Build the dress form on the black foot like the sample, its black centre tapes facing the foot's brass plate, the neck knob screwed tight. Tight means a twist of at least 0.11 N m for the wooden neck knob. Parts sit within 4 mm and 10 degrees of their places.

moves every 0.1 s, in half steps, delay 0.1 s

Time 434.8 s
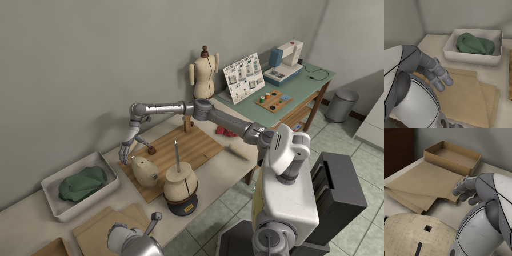C543 R422719432528591470435495424104t507473625i525628625m507628625r488629622e508685482 L447677319510591541597500478060t512487634i525411635m507411636r489456571e516662227

R511542492
R508524493
R505510498500502500500
hold
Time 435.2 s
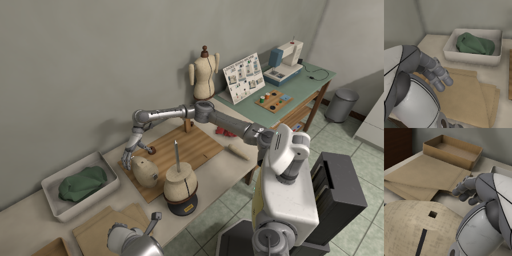C543 R423728431528591470435495424104t507473625i525628625m507628625r488629622e509690484 L447677319510591541597500478060t512487634i525411635m507411636r489456571e516662227

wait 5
R502498501
hold
hold
R511518492e503506504
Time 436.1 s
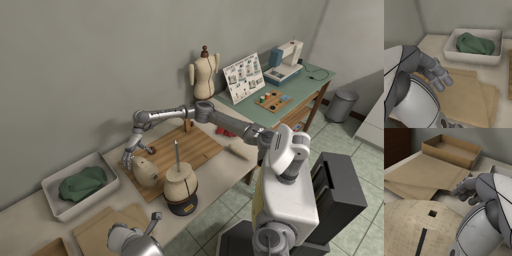C543 R423729431528591469434495425104t507473625i525628625m507628625r488629622e509690484 L447677319510591541597500478060t512487634i525411635m507411636r489456571e516662227

R517538486e504516505
R519548486e508526507
R518544485499500502500e506528506
R517542486e504522505
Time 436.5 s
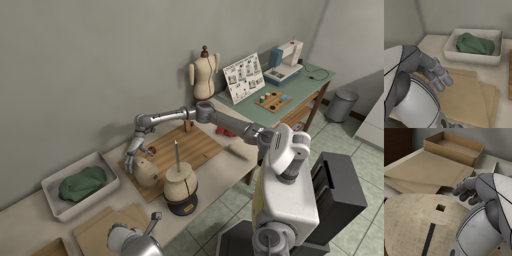C543 R425735429528591469434495425104t507473625i525628625m507629625r488629622e511692486 L447677319510591541597500477060t512487634i525411635m507411636r489456571e516661226

R515534490e505522503
R510518494e498510499
Re496506495 Le494502503
hold
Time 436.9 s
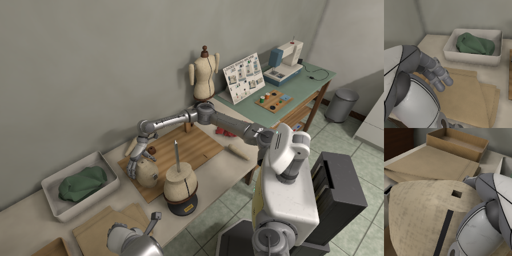C543 R427742426527591469434494425104t507473625i525628625m507629625r488629622e512696487 L447677319509591541597500477060t512487634i525411635m507411636r489456571e516662226

hold
hold
hold
R502498501t501504501m500496503r500495503
Rt501508502m500493505r500491505
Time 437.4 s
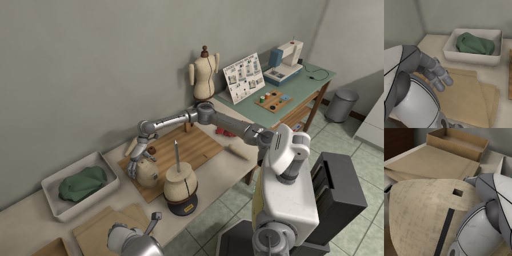C543 R427742426527591469434494425104t507473625i525628625m507629625r488629622e512696487 L447677319510591541597500477060t512487634i525411635m507411636r489456571e516662227

Rt501510504m500490506r500489507
Rt501510505m500489506r500489507
Rt501509505m500495503r500496503
Rt500497499m500495503r500501499
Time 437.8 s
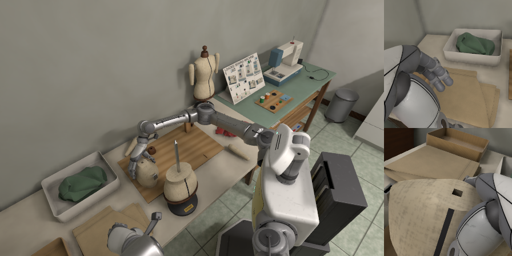C543 R427742426527591469434494425104t508483629i525628625m507618632r488618629e512696487 L447677319510591541597500477060t512487634i525411635m507411636r489456571e516662227

Rt499500499i500496502m500498500
Rt499517503i500488505m500492500r500499500
Rt499536505i499480506m500488500r500494502
Rt499539505i499482505m499486501
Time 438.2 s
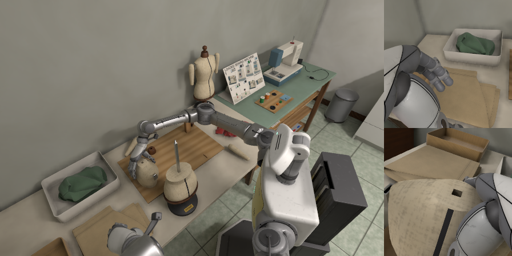C543 R427742426527591469434494425104t508484629i525623627m507616633r488618629e512696487 L447677319510591541597500478060t512487634i525411635m507411636r489456571e516662227

Rt500541503i499485505m499480503r500495501
Rt499540503
Rt499540502m500479503
Rt499541502
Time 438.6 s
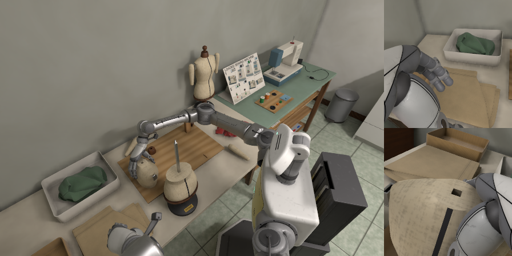C543 R427742426527591469434494425104t508486630i524616630m506616634r488614630e512696487 L447677319510591541597500478060t512487634i525411635m507411636r489456571e516662227

Rt499541502i500487503r500501501
Rr501490502
Ri499486504r501485503
Ri499485504r501486502
Rt506538502
Rm500478502r501487502
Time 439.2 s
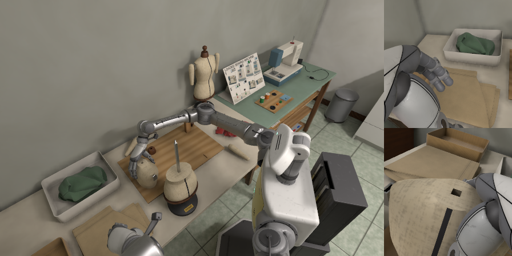C543 R427742426527591469434494425104t508487631i525617630m507617634r489613630e512696487 L447677319510591541597500478060t512487634i525411635m507411636r489456571e516662227

hold
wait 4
R504478502
R504452502
R502426501499502502500
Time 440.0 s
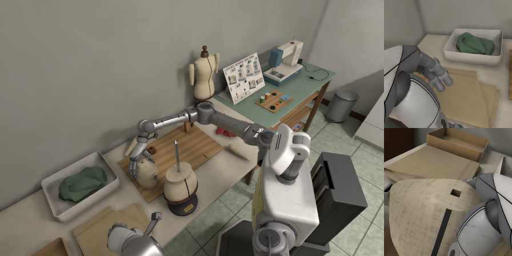C543 R427739426527591470434495425104t508488632i525617630m507617634r489614630e512695487 L447677319510591541597500478060t512487634i525411635m507411636r489456571e516662227

R505412498500504500500
R511404497500514500500e514448512
R515402494499524502500e520444522
R518408496499532502500e532444529
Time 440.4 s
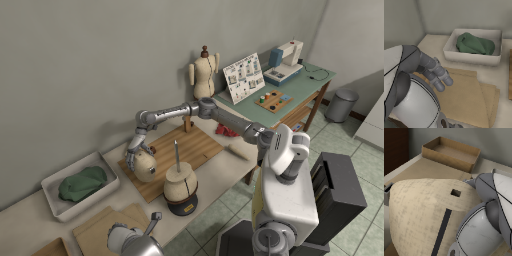C543 R428722425525591468429495430104t508488632i525617630m507617634r489614630e513687489 L447677319510591541597500477060t512487634i525411635m507411636r489456571e516662227

R520414493498534499500e534444525
R522422494498536499500
R518416492500536500500
R521418491500536500500
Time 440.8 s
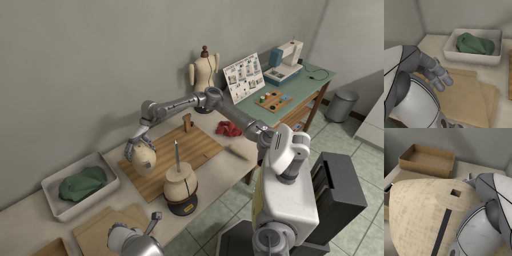C543 R431705424516591462414495449104t508488632i525617630m507617634r489614630e521675495 L447677319510591541597500477060t512487634i525411635m507411636r489456571e516662226

R521418491499536502500
R521418491499538502500
R521418491500538500500e526440498
R522418489498536499500e522440494
